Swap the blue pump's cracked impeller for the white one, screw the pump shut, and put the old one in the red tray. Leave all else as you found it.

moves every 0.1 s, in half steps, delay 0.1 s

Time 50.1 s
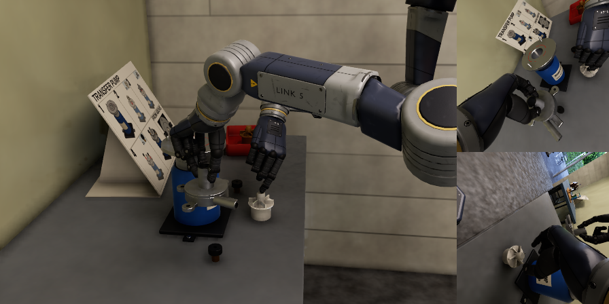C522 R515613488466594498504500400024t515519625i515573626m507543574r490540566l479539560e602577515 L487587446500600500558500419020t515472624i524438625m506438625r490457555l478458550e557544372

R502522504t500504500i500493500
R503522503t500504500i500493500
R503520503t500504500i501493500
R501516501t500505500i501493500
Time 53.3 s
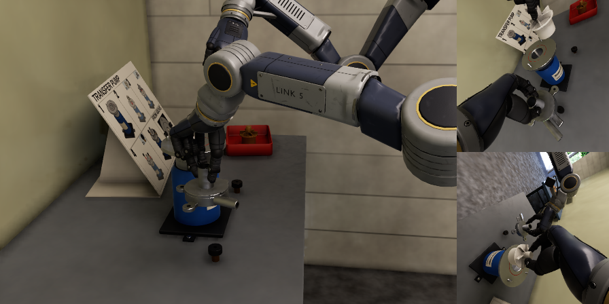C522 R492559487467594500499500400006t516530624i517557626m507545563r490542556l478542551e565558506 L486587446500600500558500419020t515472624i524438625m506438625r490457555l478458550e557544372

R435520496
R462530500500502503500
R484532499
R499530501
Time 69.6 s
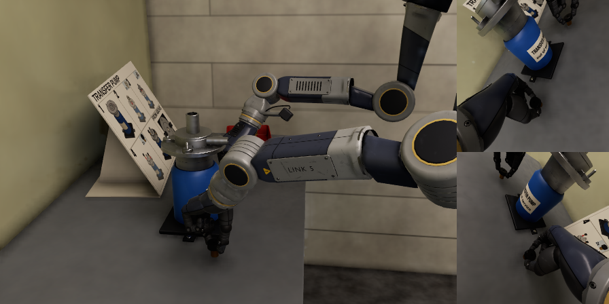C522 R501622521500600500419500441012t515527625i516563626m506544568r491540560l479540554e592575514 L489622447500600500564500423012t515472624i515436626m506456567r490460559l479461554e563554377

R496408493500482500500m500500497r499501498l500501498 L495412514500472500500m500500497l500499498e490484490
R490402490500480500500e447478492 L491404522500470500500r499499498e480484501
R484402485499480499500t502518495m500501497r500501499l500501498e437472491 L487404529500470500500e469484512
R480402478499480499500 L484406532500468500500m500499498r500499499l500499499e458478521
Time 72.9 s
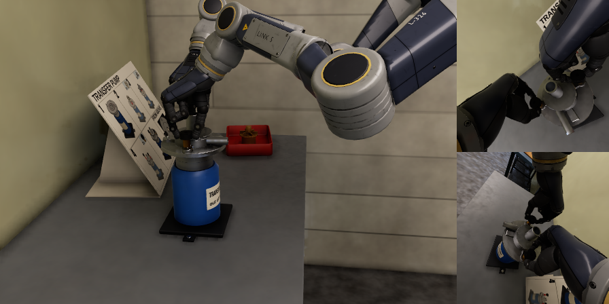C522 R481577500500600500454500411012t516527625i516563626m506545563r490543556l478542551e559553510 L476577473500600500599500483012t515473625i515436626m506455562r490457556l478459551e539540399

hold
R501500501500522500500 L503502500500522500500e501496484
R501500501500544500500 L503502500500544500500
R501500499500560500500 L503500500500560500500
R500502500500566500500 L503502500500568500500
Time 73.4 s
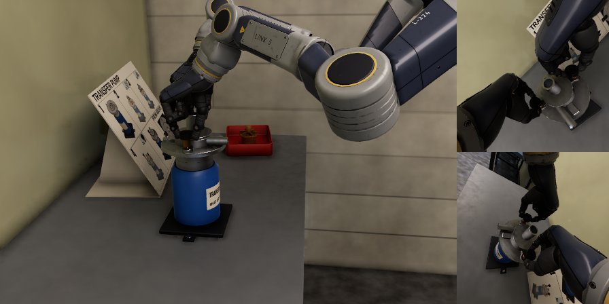C522 R481577500500600500430500428012t516527625i516563626m506545563r490543556l478542551e564558507 L476577473500600500590500457012t515472625i515436626m506455562r490457556l478459551e539539394

R501500501500558500500 L501502499500560500500
R503500500500546500500 L501500499501546501500e498490487
R501500499500526500500 L501500499501526501500
hold
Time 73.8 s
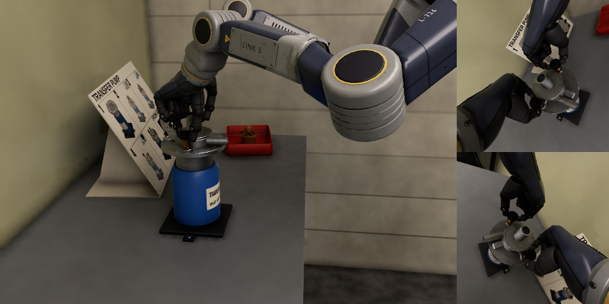C522 R481577500500600499410500456012t515527624i516563626m506545563r490543556l478542551e569562504 L476577473499600500570501429012t516472625i515436626m506455562r490457556l478459551e540537391

hold
Rt502513497i502487496 Lt501486496i502514496
Rt500505499i500496499 Lt500495499i500505499
Rt500499500i500501500 Lt500501500i500499500
R501498501t500498500i500502500 Lt500502500i500498500
R500498508t500497500i500503500 L498498496t500503500i500497500
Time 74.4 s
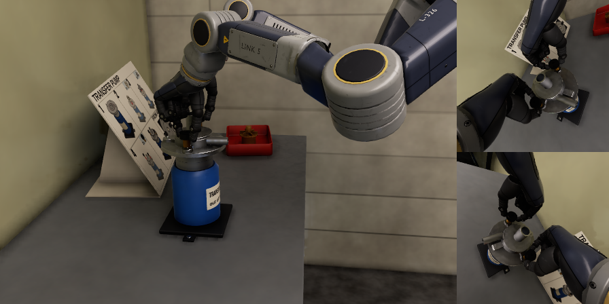C522 R481577500500600499410500456015t515525625i515565626m506545563r490543556l478542551e569562504 L476577473499600500570501429015t516474625i515434626m506455562r490457556l478459551e540537391

R501496517t500496500i500504500 L496498493t500504500i500496500
R504496525t500490500i500512500m500499505r500498504l500498504 L495496487t499510500i500489500m500501505r500502504l500500503
R509498531t501490500i500513500m500499506l500499503e497498503 L499496483t499511500i500488500m500502507l500501503
R518498533m500500506r500498506l501498505 L502498477m500501508r500502507l501502506
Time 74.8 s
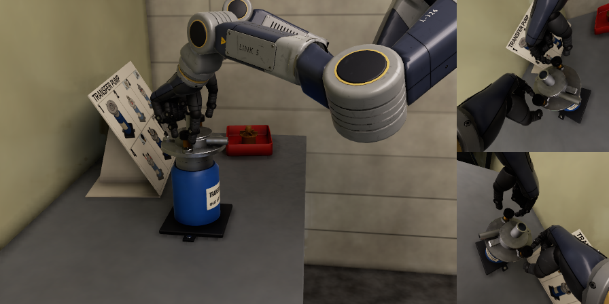C522 R480577504500600499410500456026t515518625i515574626m506544566r490542558l478541553e569561505 L475577470499600500570501429026t515481625i515426626m506456565r490458558l478459552e540537390

R526498530t500497500m500500506l500500503 L505498474m500500506r500500504l500501503
R533500523m500500505r500500504l500500503 L509498473m500500505r500500502l500500502
R539500514r500500502l500500502 L513500477r500500502l500500502
R534498505m500500502r500500502 L514500494499500499500
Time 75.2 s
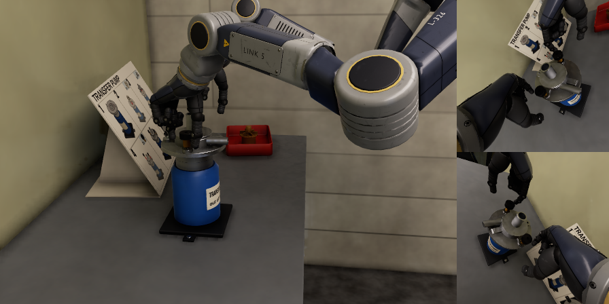C522 R487577510500600499410500456034t515513625i515580626m506544573r490541564l478540558e573564506 L476577464499600500570501429034t515487625i515420626m506457574r490459563l478460557e543539385

R524500495r500500502l500500501 L513498512r500500502
R515500481l500500501 L520498522r500500502l501500501
R510500469 L529500522l501500501
R509500456l501499501 L540500521
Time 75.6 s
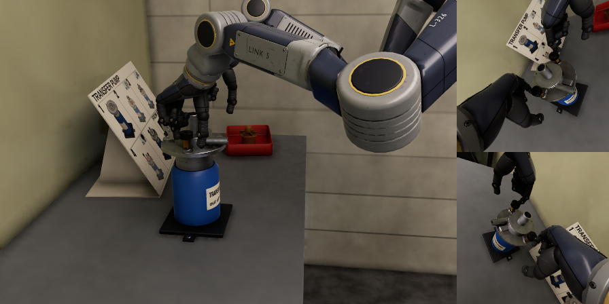C522 R491577508500600500410500457032t515513625i514575625m506544574r490541566l478540559e576566505 L479577467499600500571500429037t515487625i512414626m506457574r490459565l479460559e543540386

R505500447i501506500 L550500517501502499500i503506500e508506494
R496502452i501513501 L547500503i504512500
R486502465i500515501 L531500491i502513500
R481502485i500511500 L514500488
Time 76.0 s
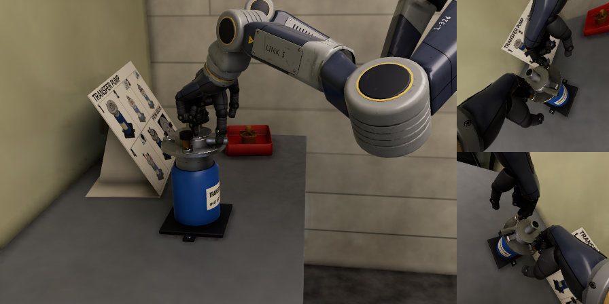C522 R490577499500600499410500456035t515513625i515582626m506544574r490541566l479539559e577566503 L488577469499600500570501429033t515487625i516421625m506457574r490459566l479460559e546541384

R483500506i500500499 L500500486i499499500
R489498526i500496500 L487500485i499497500
R494498536 L477498484
R498498542i499497500 L465498481i499497500
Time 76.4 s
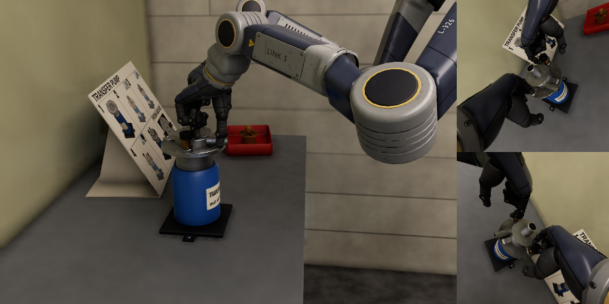C522 R487577501500600499411500455036t515513625i517584625m506544574r490541566l479539559e574565503 L487577466500600500569500428032t515487625i517424625m506457574r490459566l479460559e547542383

R500500550i498493500 L453500483i497493500
R507502548i498486500 L455502496i497488501
R515502539i499481500 L471502511i498488500
R523500516i500483500 L492496517i500498500
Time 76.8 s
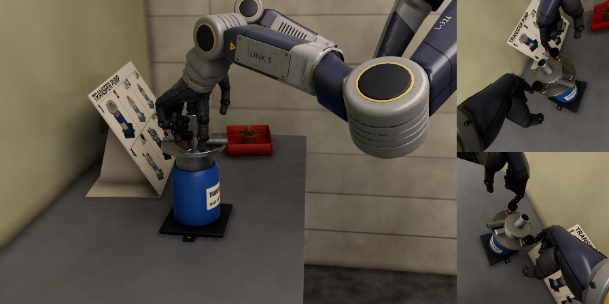C522 R487577509500600500410500456036t515513625i515584625m506544574r490541566l479539559e573564506 L477578463500600500570500428035t515487625i514418626m506457574r490459566l479460559e545540384

R524496495501500501500i500497500 L508494515i501502500
R518498475i500504501 L519496515e496496504
R509500464i500505500 L529500516e499500501
R504500460 L540500519i501504500e504506498
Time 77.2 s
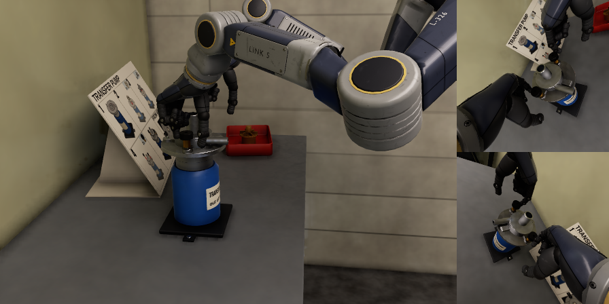C522 R491577507500600500410500456030t515513625i514573625m506544574r490541566l479539559e576566506 L479577467499600500571500429037t515487625i513413625m506457574r490459566l479460559e543539386

R503500453i501508500 L549500518i503508500
R496500458i501514501 L547500506i503514501
R488502466i500516501 L532502492i502514500
R481502485i500513501 L514502485i500505500
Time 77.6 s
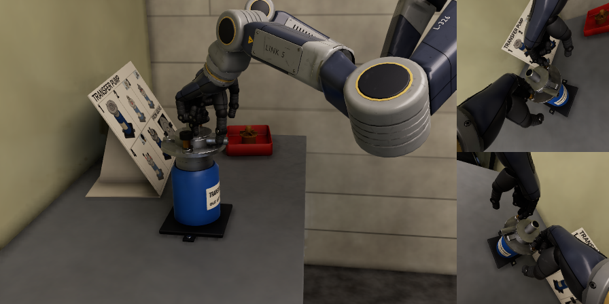C522 R490577499500600500410500456035t515513625i516582625m506544574r490541566l479539559e577566504 L488577469499600500570501429033t515487625i516422625m506457574r490459566l479460559e546541384

R483502506i499501500 L499502483i500499500
R488498524i499496500 L487500485i499496500
R494498536e484492502 L475498485
R498498542i500496500 L464496483
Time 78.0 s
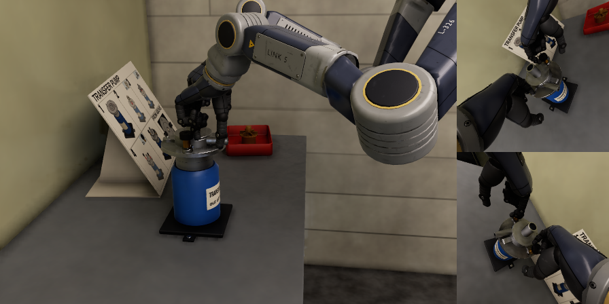C522 R487577501500600500411500455036t515513625i516585625m506544574r490541566l479539559e574565504 L487578466500600500570500428032t515487625i517424625m506457574r490459566l479460559e547542383

R503500549i499492500 L453498483i497492500
R507502548i499485500 L456500494i497487501
R515500536i500481500 L472502509i498487501
R516498521i501485500 L489496509i500498500
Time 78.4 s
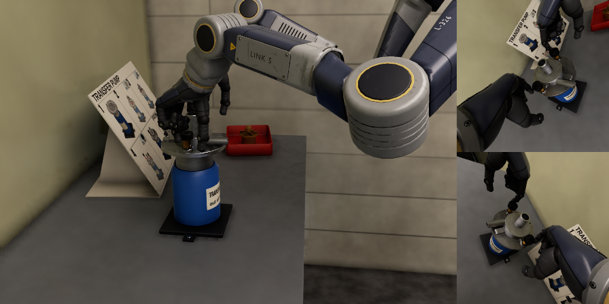C522 R487578510500600500410500456034t515513625i515579625m506544574r490541566l479539559e573565506 L477578464500600500570500428035t515487625i514417626m506457574r490459566l479460559e544539385

Ri500498500 Li501502500
Ri500504501 Li501503500
Ri500505500
Li500501500
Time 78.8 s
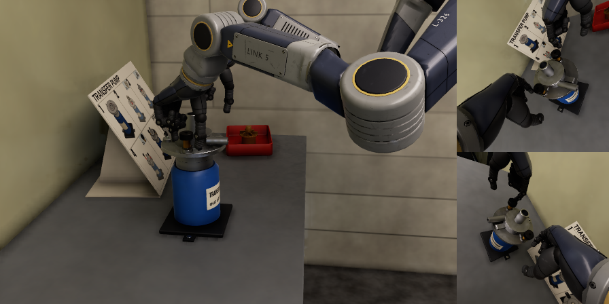C522 R489577511500600500410500456033t515513625i515579626m506544574r490541566l479539559e574565506 L477577464500600500570500429035t515487625i515419626m506457574r490459566l479460559e544539385

R501500501
R503500503i500501500 L503500503
L504500501
hold
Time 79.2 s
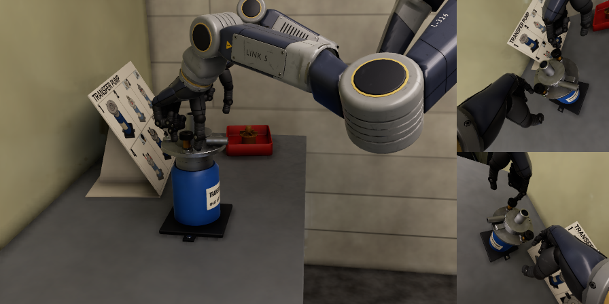C522 R488577511500600500410500456034t515513625i515580625m506544574r490541566l479539559e574565506 L477578464500600500570500429034t515487625i515419626m506457574r490459566l479460559e544539385

hold
hold
R508500497 L503498508e494492503
R515500490 L508498518
R518498478 L519498521
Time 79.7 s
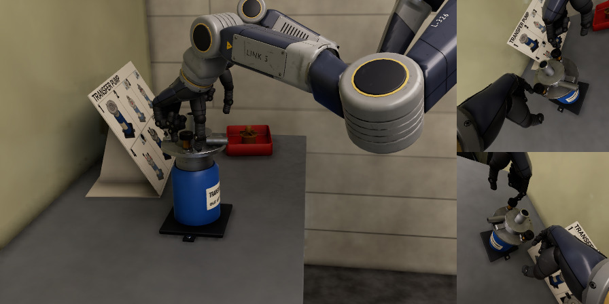C522 R489578510500600500410500456034t515513625i515580625m506544574r490541566l479539559e575566506 L477578465500600500570500429034t515487625i515419626m506457574r490459566l479460559e543538386

R513498468 L532498519
R509498456 L543498518
R503498448i502506501 L549500515i503507500
R494500451i501512502 L544500503i503513500
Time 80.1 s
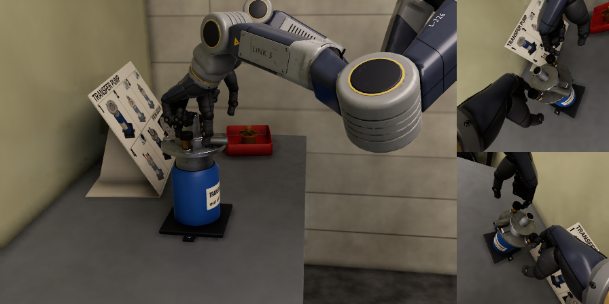C522 R491577505500600500410500457028t515513625i515569624m506544574r490541566l479539559e577567504 L483577470499600500570500429039t515487625i513410625m506457574r490459566l479460559e544540386

R488502464i500516502 L531500491i502512500
R481502485i500511500 L512502487i500503500
R483500506i499500499 L500502486i499498500
R489498526i499496499 L487498485i499497500
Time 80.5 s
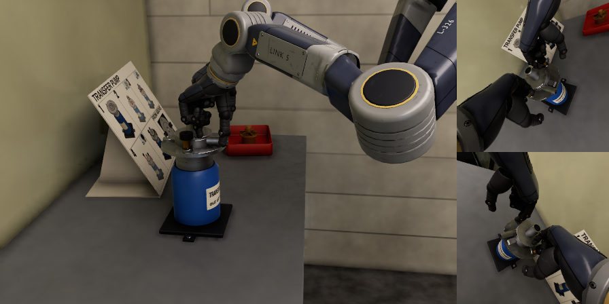C522 R489578498500600500410500456036t515513625i516584626m506544574r490541566l479539559e576566503 L488578468500600500570500429032t515487625i516423625m506457574r490459566l479460559e546542384

R494498536 L477498484e494488495
R498498542i500497500 L463498481i499497500
R500500550i498492500 L451498482i497493500
R507502548i498485500 L455502493i496487501
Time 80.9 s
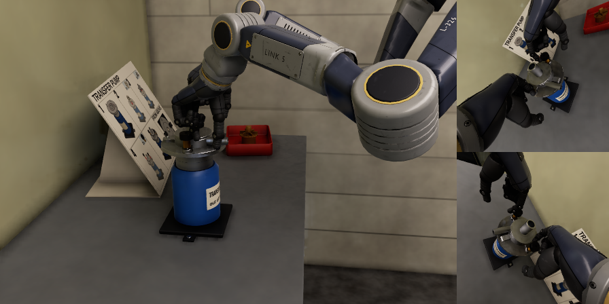C522 R487577503500600500411500455040t515513625i517592625m506544574r490541566l479539559e573565505 L484577464500600500569500428029t515487625i517430625m506457574r490459566l479460559e546540382

R515502539i499481500 L471502511i497486501
R523500516i501484500 L491496516i500497500
R524496495i501498500 L506494517i501502500
R518496475i500504501 L520498516
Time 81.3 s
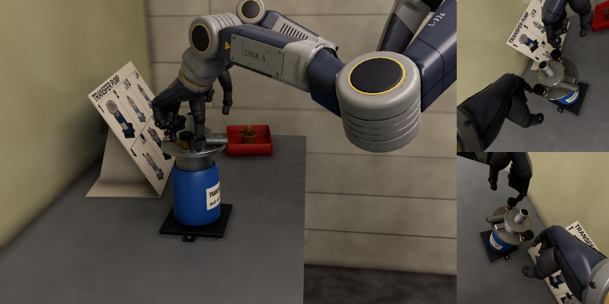C522 R489578511500600500410500456032t515513625i514575625m506544574r490541566l479539559e574566507 L477578465500600500570500428036t515487625i514416626m506457574r490459566l479460559e543539385

R510498466 L530500517i501502500
R504500460i500504500 L540500519
R501502452i501508500 L547500517i503508500e507506493
R496502455i501514501 L545502504i503514500
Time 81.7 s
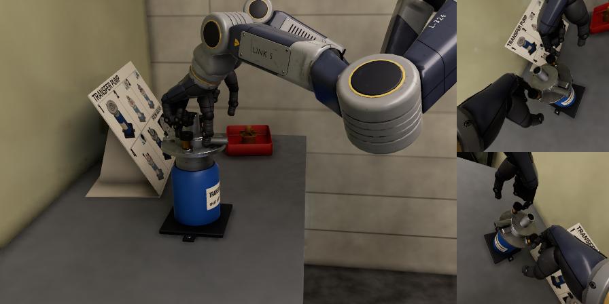C522 R491577506500600500410500457028t515513625i515569625m506544574r490541566l479539559e577567505 L481577469499600500570501429039t515487625i513409625m506457574r490459566l479460559e544540386

R488502466i500517501e491490483 L531500491i502513500
R481500488i500511500 L512502487i500503500
R483500506i499500500 L498500484i499498500
R488500524i499496500 L488498483i499496500
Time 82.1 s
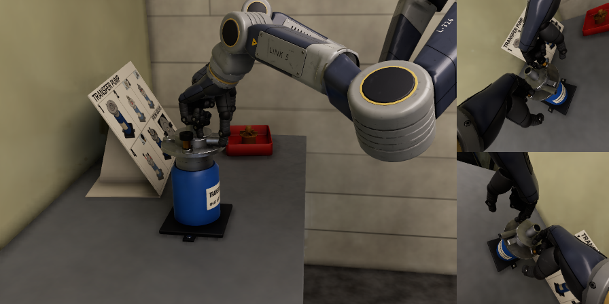C522 R489578499500600500410500456037t515513625i515585625m506544574r490541566l479539559e575565503 L488578467500600500570500429032t515487625i516423625m506457574r490459566l479460559e546541383

R494498536 L477498484
R498498542i500497500 L463498481
R500500550i499492500 L453500483i497493501
R506502547i498485500 L456502494i496486501
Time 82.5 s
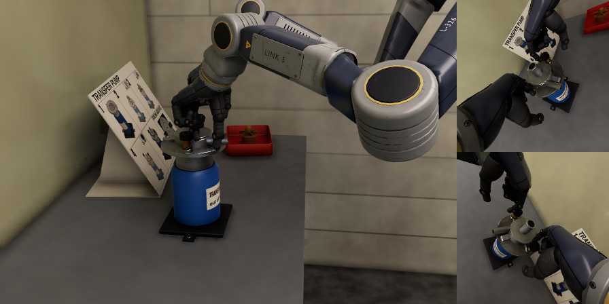C522 R487578503500600500411500455040t515513625i516592625m506544574r490541566l479539559e574565504 L484578464500600500569500428029t515487625i517430624m506457574r490459566l479460559e546541383

R515502536i499481500 L471502511i497486501
R525500518i501485500 L491498516i500497500
R523496496i501498500 L506496517i501502500
R518496475i500504500 L520496516e496496504
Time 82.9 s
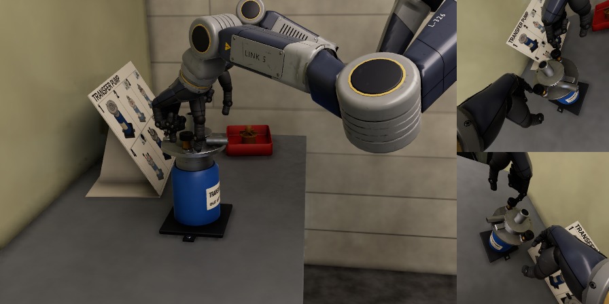C522 R489578511500600500410500456032t515513625i514576625m506544574r490541566l479539559e574566506 L477578465500600500570500428036t515487625i514416626m506457574r490459566l479460559e543539386

R512498464i500505500 L529498516i501502500
R506500459i500504500 L539500517i502504500
R501502452i501508501 L549500518i503508500
R494502456i501514502 L547500506i503514500
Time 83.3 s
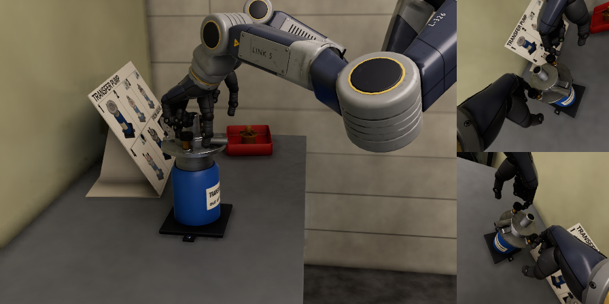C522 R491578504500600500410500456028t515513625i515568624m506544574r490541566l479539559e578567504 L483578470500600500570500429039t515487625i514409625m506457574r490459566l479460559e544540386

R488502466i500517502 L531500491i502513500
R481502485i500513500 L512502487i500502500
R483502506i499500500 L500502486i499498500
R489498526i499496500 L487500485i499496500
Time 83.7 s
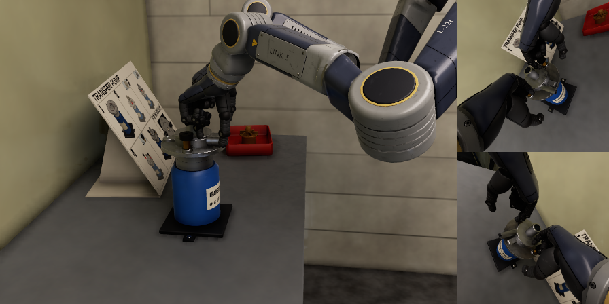C522 R488578498500600500410500456037t515513625i516586626m506544574r490541566l479539559e576565503 L488578467500600500570500429032t515487625i516423625m506457574r490459566l479460559e547542383

R494498536i499495500 L475498482
R498498542i500496500 L464498480
R500500550i498491499 L451498482i497493500e485482505
R506502547i498484500 L453500494i497487501
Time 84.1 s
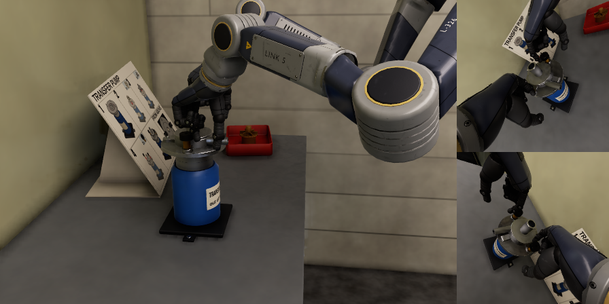C522 R487578503500600500411500454040t515513625i516592625m506544574r490541566l479539559e574565505 L485578464500600500569500428029t515487625i518430625m506457574r490459566l479460559e546541383

R513502539i499480500 L469502509i497485501
R518500522i502484499 L489498509i499496500
Ri501498500 Li500502500
Ri500504501
